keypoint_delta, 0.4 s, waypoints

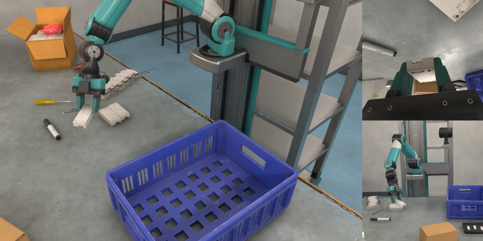R -322 536 817, -13 91 -40, 99 9 -12, 40. Camera 1394, -1 59 81, 100 1 0

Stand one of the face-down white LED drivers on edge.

R563483487513509535433509552
